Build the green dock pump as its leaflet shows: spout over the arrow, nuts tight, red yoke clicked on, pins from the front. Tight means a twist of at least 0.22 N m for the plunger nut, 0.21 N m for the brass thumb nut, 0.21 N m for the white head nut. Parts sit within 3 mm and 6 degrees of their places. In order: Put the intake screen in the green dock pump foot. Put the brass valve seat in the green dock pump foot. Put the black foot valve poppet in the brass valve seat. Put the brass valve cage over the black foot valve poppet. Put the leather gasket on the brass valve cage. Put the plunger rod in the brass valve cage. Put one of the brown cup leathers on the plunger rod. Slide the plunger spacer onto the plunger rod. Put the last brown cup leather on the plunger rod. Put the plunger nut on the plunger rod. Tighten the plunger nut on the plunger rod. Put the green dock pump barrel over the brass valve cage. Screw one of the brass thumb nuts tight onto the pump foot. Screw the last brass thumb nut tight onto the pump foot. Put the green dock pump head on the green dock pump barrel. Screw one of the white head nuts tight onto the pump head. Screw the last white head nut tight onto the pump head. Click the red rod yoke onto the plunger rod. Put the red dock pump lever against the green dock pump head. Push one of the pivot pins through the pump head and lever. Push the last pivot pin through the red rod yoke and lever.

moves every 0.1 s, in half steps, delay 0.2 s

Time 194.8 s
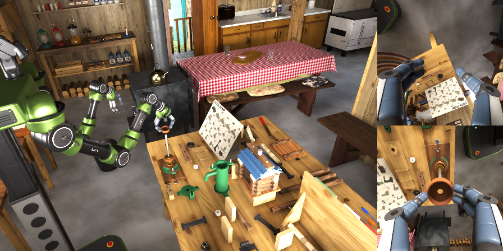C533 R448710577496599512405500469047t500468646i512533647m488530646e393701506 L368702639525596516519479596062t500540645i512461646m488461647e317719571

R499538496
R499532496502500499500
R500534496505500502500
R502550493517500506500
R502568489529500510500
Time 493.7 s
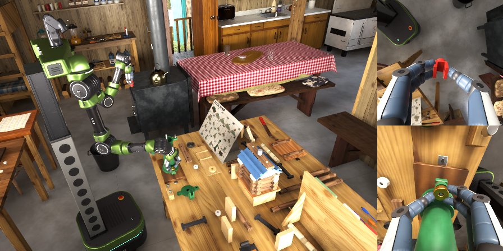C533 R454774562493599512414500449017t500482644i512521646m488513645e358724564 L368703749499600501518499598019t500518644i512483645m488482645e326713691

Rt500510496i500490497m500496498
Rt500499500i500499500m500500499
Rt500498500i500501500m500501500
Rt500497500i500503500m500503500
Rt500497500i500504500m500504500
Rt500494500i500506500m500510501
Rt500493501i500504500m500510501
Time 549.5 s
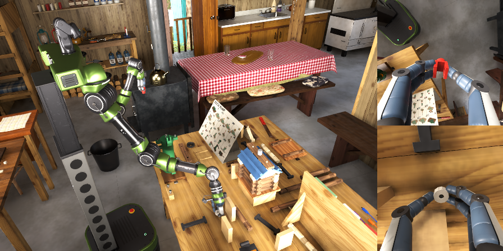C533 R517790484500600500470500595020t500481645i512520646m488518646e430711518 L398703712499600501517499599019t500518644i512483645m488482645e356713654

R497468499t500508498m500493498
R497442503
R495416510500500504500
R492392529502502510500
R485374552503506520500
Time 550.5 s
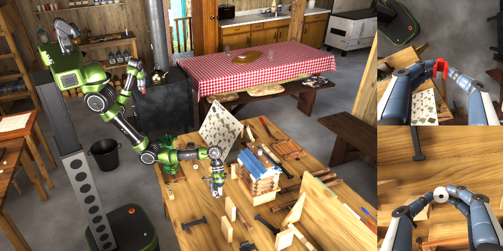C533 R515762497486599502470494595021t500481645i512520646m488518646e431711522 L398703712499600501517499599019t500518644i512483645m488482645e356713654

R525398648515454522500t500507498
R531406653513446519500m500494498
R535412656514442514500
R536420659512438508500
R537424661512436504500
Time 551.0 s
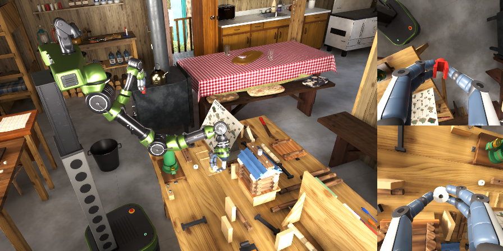C533 R519742525470595504448480583021t500481645i512520646m488518646e441704531 L398703712499600501517499599019t500518644i512483645m488482645e356713654

R535430664510434498500
R534434665510434492500
R530436666510436488500
R525438666510438481500
R520440668512442476500
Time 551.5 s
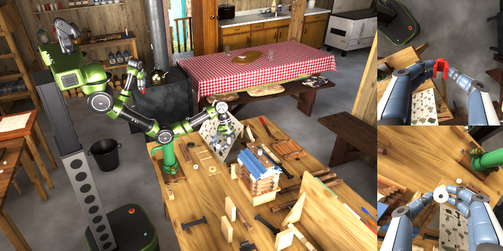C533 R526728556469595496418475552021t500481645i512520646m488518646e449696544 L398703712499600501517499599019t500518644i512483645m488482645e356713654

R512442664513444472500
R505444656513450472500
R497448642513458472500
R494452622514468474500
R492460599512474476500
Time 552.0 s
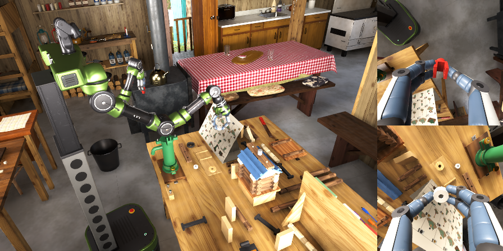C533 R530717590488599495402489513021t500481645i512520646m488518646e447691560 L398703712499600501517499599019t500518644i512483645m488482645e356713654

R492470571508482482500
R495482543
hold
R498494505503498497500
hold
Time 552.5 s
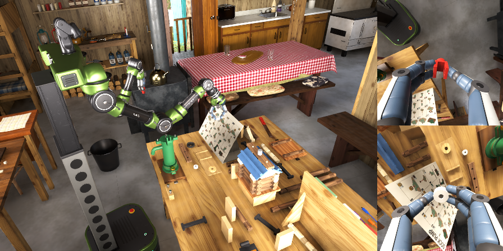C533 R530711604499600499400499501021t500481645i512520646m488518646e445692565 L397703712499600501517499599019t500518644i512483645m488482645e356713654

hold
hold
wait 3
R499500496
hold
hold
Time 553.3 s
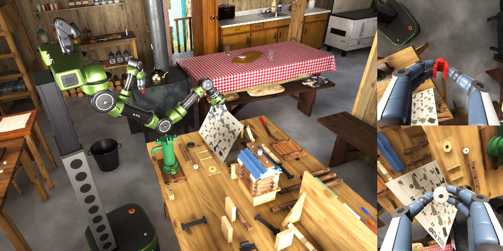C533 R530711605500600500400500500021t500481645i512520646m488518646e444692565 L398703712499600501517499599019t500518644i512483645m488482645e356713654

B500502499
B499507495
B498514488
B497522481
B497530475
B496537470
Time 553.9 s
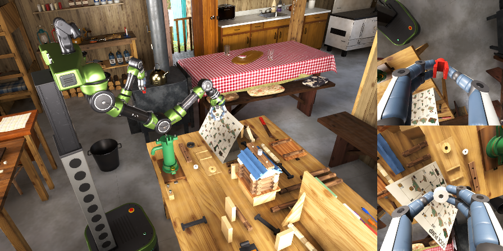C533 R529711602500600500400500503021t500481645i512520646m488518646e442692565 L399702713499600502519499598019t500518644i512483645m488482645e355713656

B495544465
B495550460
B495556454
Rt500507497m500495499 B495560450
B494564447
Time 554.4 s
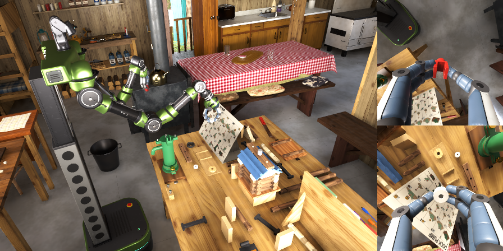C533 R518711597500600500401500515021t500481645i512520646m488518646e430692569 L403702722500600502531499595019t500518644i512483645m488482645e353713669

B494567445
Rt500508497i500493498m500494498 B494570443
Rt500509497i500491498m500492498 B494571442
Rt500510497i500491497 B494572442
Rm500492497 B494572442
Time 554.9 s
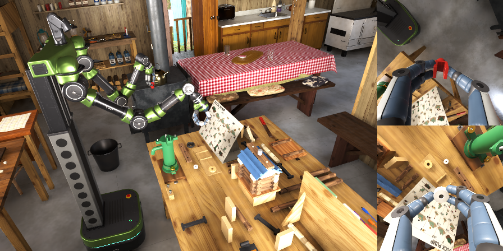C533 R502711589500600500406500534021t500481644i512520646m488518647e410692579 L413702735500600502549499587019t500518644i512483645m488482645e354713692

B494571442
Rt500509497 B495568443
Ri500492498m500494498 B495565446
R499500496 B495562450
R499500496501500502500 B494557453
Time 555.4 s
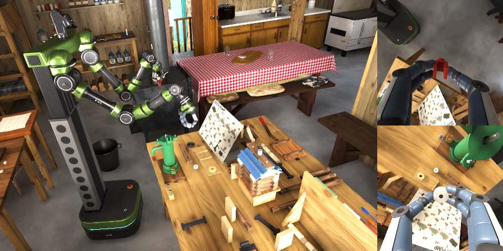C533 R483711585500600500415501553020t500481645i512519646m488518646e391692594 L427703746500600501566499575019t500518644i512483645m488482645e360713716

B495552457
B495546462
B496540467
Rt500508497 B496533473
B497526479
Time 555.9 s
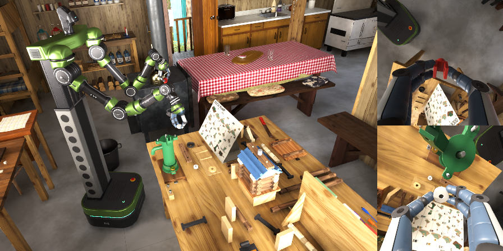C533 R468711585500600500424500566020t500481645i512520646m488518646e378692608 L438703752500600501577499564019t500518644i512483645m488482645e368713734

B498518485
B499510492
hold
hold
hold
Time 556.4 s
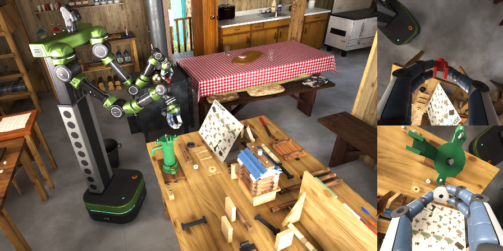C533 R463711585499600500428500570020t500481644i512520646m488518646e374692615 L443703754500600501581499559019t500518644i512483645m488482645e372713741

hold
hold
hold
R491500499500496500500
R483500496499492498500
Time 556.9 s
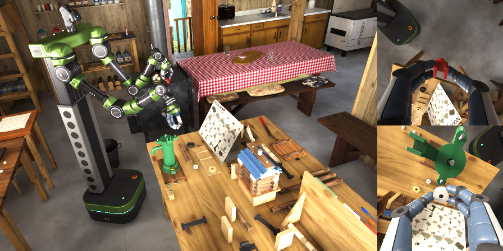C533 R463711584499600500428500570020t500481644i512520646m488518646e374692615 L442703754501600501581499559019t500518644i512483645m488482645e372713741

R483500494
hold
R493498498
hold
hold
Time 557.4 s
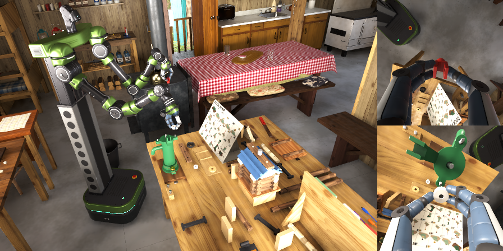C533 R461711584500600500426500567020t500481644i512520646m488518646e372693615 L442703754501600501581499559019t500518644i512483645m488482645e372713741

hold
hold
hold
R500516500503500501500
R500534500505500502500
R500544500
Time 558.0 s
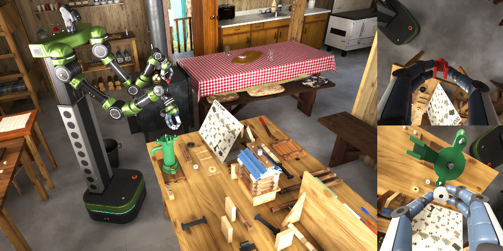C533 R461712584500600500426500567020t500481644i512520646m488518646e372694615 L442703754501600501581499559019t500518644i512483645m488482645e372713741

R500544500
R500536500
R497528499i500491497m500493498
R497516499
R497508499
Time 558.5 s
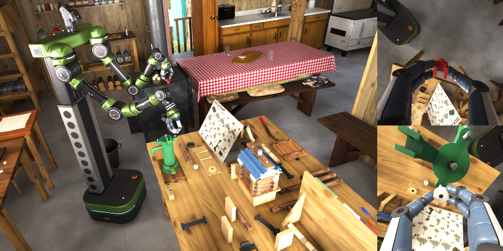C533 R462719584499600502426498567020t500481644i512520646m488518646e371695614 L443703754500600501581499559019t500518644i512483645m488482645e372713741

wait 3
R496498501
hold
R496502501
R496506501501500502500
R496510501
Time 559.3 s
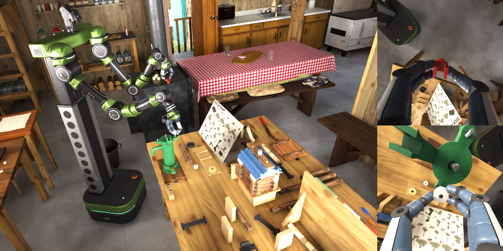C533 R462721584499600502426498567020t500481645i512519646m488518646e370695615 L442703754500600501581499559019t500518644i512483645m488482645e372713741

R496512501
R498512501
R497514499
R498514501t500509498i500491497
R496512501
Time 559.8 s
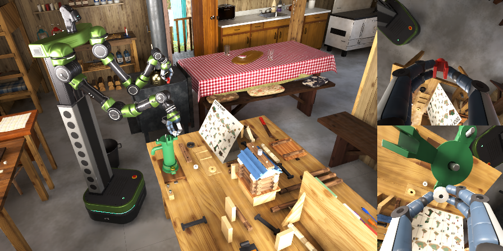C533 R461723584498600502426497567020t500481645i512519646m488518646e370696615 L442703754500600501581499559019t500518644i512483645m488482645e372713741

R496508501
hold
R498498501t500508497i500492497m500495498
Rt500507498
hold
